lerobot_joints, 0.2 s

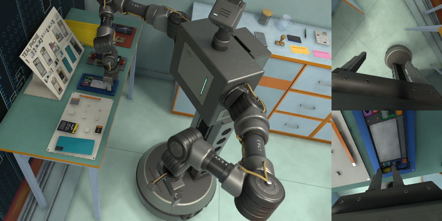R joints 85 60 -116 127 -67 -20 8, 349 -372 835, 0 0 -100, -57 -82 0, 27. L joints 114 53 -106 131 -84 13 166, 408 335 1039, 0 0 -100, 0 -100 0, 110. Torso joints 761. Base. Camera 738 650 2011, -39 -50 -77, -88 46 15
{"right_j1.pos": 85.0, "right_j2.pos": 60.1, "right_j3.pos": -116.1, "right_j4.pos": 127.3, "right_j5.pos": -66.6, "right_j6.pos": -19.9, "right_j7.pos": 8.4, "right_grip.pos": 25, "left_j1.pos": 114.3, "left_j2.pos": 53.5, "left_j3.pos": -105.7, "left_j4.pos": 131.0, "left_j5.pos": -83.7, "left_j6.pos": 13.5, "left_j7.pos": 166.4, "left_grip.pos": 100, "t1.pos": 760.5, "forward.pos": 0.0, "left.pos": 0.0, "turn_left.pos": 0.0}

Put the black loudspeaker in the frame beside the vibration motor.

{"right_j1.pos": 84.8, "right_j2.pos": 60.1, "right_j3.pos": -116.1, "right_j4.pos": 127.2, "right_j5.pos": -66.5, "right_j6.pos": -20.0, "right_j7.pos": 8.3, "right_grip.pos": 38, "left_j1.pos": 114.3, "left_j2.pos": 53.5, "left_j3.pos": -105.7, "left_j4.pos": 131.0, "left_j5.pos": -83.7, "left_j6.pos": 13.4, "left_j7.pos": 166.4, "left_grip.pos": 100, "t1.pos": 760.6, "forward.pos": 0.0, "left.pos": 0.0, "turn_left.pos": 0.0}
